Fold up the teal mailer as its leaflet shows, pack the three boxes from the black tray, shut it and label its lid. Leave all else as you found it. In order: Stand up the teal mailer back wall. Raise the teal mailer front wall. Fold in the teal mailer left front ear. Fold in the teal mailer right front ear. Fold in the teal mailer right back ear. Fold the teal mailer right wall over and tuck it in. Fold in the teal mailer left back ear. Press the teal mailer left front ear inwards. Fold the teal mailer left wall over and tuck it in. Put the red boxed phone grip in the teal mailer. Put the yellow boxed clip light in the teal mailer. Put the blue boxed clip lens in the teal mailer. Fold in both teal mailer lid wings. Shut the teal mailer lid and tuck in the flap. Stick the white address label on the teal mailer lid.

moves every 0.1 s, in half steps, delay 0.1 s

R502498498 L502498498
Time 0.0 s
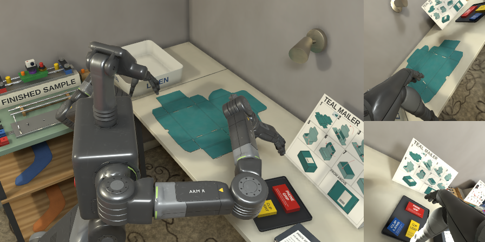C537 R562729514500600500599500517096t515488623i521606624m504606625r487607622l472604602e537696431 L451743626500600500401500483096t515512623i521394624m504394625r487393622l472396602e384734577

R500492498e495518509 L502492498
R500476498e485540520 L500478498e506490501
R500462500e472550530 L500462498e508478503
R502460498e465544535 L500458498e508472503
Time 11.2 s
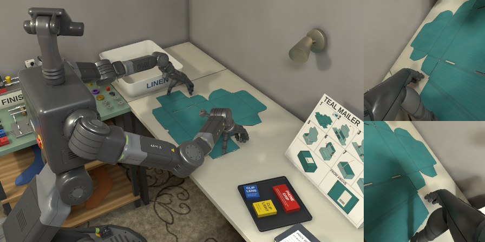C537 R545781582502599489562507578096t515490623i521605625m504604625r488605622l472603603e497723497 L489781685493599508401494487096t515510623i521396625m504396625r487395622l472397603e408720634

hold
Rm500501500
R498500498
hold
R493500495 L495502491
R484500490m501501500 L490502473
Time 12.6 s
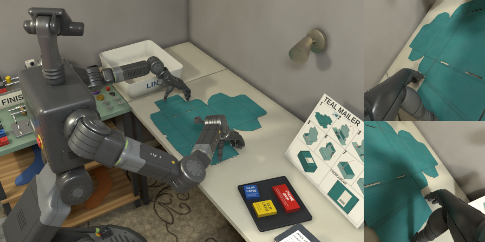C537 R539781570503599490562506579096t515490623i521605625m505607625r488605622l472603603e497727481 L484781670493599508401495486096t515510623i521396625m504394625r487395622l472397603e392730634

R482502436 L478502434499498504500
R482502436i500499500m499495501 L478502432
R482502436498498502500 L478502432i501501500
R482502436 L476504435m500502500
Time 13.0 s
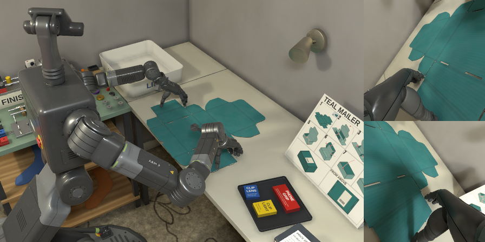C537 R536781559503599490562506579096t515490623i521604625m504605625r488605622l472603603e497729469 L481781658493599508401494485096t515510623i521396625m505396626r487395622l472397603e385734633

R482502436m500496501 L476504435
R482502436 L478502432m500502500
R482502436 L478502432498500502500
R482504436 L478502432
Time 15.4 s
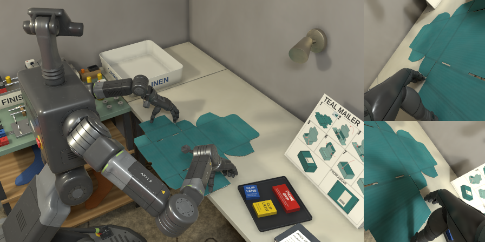C537 R528781529504599490560505580096t515490623i521599626m504604625r488605622l472603603e491723439 L471781628493599508401494485096t515510623i520403626m504396626r487395622l472397603e373741628

Li500503501
Ri500496501
Li501504501
hold
Li501503500
Li501502500m501500500
hold
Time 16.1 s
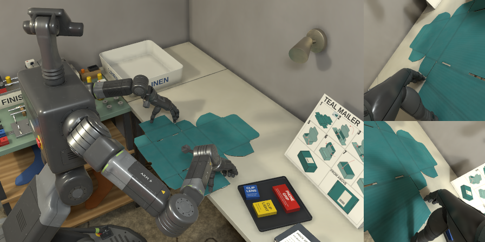C537 R528781529503599491560505580096t515490623i521598626m504604625r488605622l472603603e491723439 L471781628493599508401494485096t515510623i521403627m503396626r487395622l472397603e373741628

Ri500496500
Ri500495501m500501500 Li500503501
hold
R496490501t500509501i500495501m500496500r500496500l500498501 L501488506498500502500t500491501i500505501m500504500r500504500l500502501
R493458505t500514501i500500499m500490500r500490500l500494503 L505450521494496503500i500502499m500509500r500510500l500506503
R483434521t500515501i500505499m500488500r500488500l500493504 L511420537488492500500t500492501i500500499m500504500r500505500l500507504
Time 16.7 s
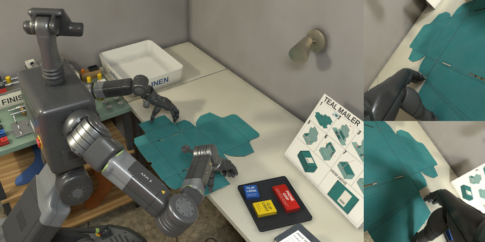C537 R528781529503599490560506580093t515491624i521596627m504603625r488604622l472603603e491723439 L471781628493599508401494485093t515509624i521405627m504396625r488396622l472397603e373741628

R462446544502500502500t500513500m500488500r500488500 L516426538476486500500i500498498m500504499r500505500
R443476565t500506500m500488500r500488500l501493503 L517454534467482499500t500496501i500498500m500501500l500501501
R432496575504500501500t500506500m500494500r500495500l501490503 L520472527463480497500t500487501i500503501m500503500r500503500l500501500
R432498577504500501500t500512500i500492501m500499500r500501500l500497501 L518480526463478497500t499500500i501500500m500501500
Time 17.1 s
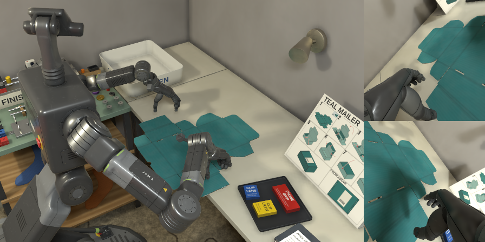C537 R522772536502600491560506580071t515508624i521601626m504588625r488588622l472594607e493724443 L474769634493599493403491478082t515500625i521405626m504403625r488404622l472405607e378736632

R432500573504500501500t500501500i500499500m500499500r500499500l500498501 L517486522461478498500t500492500i500506500m500503500
R432500573504500501500t499500500i500496499m500496500r500496500l500496500e498532567 L517490520461478498500t500507499i500499499m500502500
R432502573504500501500t500497500i500493499m500496500e496530569 L517492520463478497500
R432502575504498501500t500499500i500490500r500497500 L515492520463478497500
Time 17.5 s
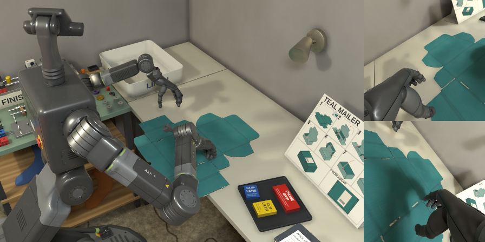C537 R509772551501600494560504580063t515513624i521597626m504584625r488585622l473588609e492731456 L478766638497594467407486467072t515494625i521409626m504406625r488405622l472405607e382736631

R432500575504498501500i500489500 L515492518463478497500
R432500573506500499500t501515498i500494500m500496499 L515494518463478497500
R432500573506500499500t500499500i500501500m500499500 L517492518463478497500
R432502571504500501500t500497500i500498500m500501500 L517492518463478497500
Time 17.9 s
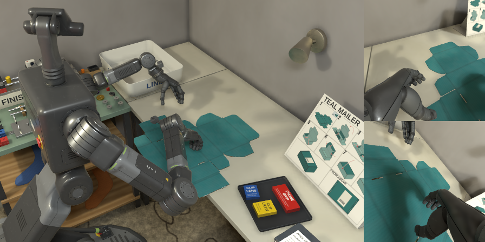C537 R496773566501600496560502580053t515515624i521584626m504581625r488583622l473584609e490737470 L481764641505583445412478458080t515500624i521406625m504406625r488405622l472405607e386736630

R432502571504500501500i500497500e477518576 L515492518463478497500
R440508561504500501500m500501500 L514496516463478497500
R460520542 L514494516465478497500
R477532522504500499500 L516494516465478497500
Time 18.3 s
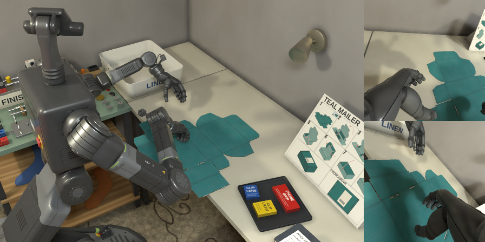C537 R483774580500600499560501580055t515512624i521582626m504582625r488583622l473584609e485741484 L485763644516567427418468453080t515500624i521406625m504406625r488405622l472405607e390736629

R491538507 L516494514463478497500
R498532500 L514496510467482499500
R500518498 L507496505482488499500
hold
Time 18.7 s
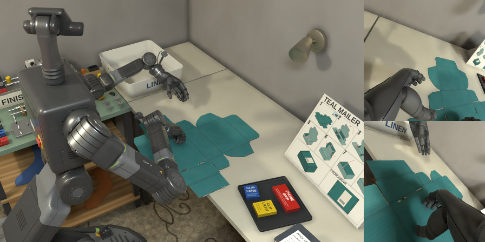C537 R480781583500600501560499580055t515512624i521582626m504582625r488583622l473584609e482744486 L489762647528547416424457451080t515500624i521406625m504406625r488405622l472405607e394736628

R499502496
hold
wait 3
L497496496
Ri501500499
